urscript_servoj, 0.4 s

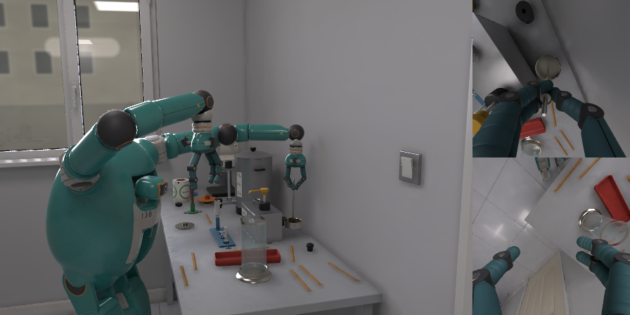R joints 116 63 -71 107 114 -99 -2, 404 -136 366, 3 -2 -100, 27 96 -1, 80, tips 0 -54 145, 12 43 145, -12 43 145. L joints 97 66 -87 41 -75 90 -4, 579 493 224, 0 0 -100, 100 1 0, 0, tips 0 4 146, 12 -5 147, -12 -7 146. Torso joints 472. Base. Camera 840 -1266 614, -28 95 -15, 96 29 -2
servoj([2.0314, 1.1024, -1.2433, 1.8700, 1.9956, -1.7311, -0.0417]) # right
rq_move(94) # right
set_thumb([0.000, -0.054, 0.145]) # right
set_index([0.012, 0.043, 0.145]) # right
set_middle([-0.012, 0.043, 0.145]) # right
servoj([1.6904, 1.1509, -1.5235, 0.7206, -1.3057, 1.5654, -0.0688]) # left
rq_move(255) # left
set_thumb([0.000, 0.004, 0.146]) # left
set_index([0.012, -0.005, 0.147]) # left
set_middle([-0.012, -0.007, 0.146]) # left
set_torso([0.472])
set_base([0.000, 0.000, 0.0000])

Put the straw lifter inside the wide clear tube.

servoj([1.9930, 0.9465, -1.3117, 1.9073, 1.8803, -1.6073, 0.2709]) # right
rq_move(154) # right
set_thumb([0.000, -0.039, 0.138]) # right
set_index([0.012, 0.025, 0.130]) # right
set_middle([-0.012, 0.025, 0.130]) # right
servoj([1.8205, 1.1320, -1.5212, 0.6457, -1.3297, 1.7033, -0.0315]) # left
set_thumb([0.000, 0.002, 0.144]) # left
set_index([0.012, -0.004, 0.146]) # left
set_middle([-0.012, -0.006, 0.146]) # left
set_base([0.000, 0.000, -0.0001])
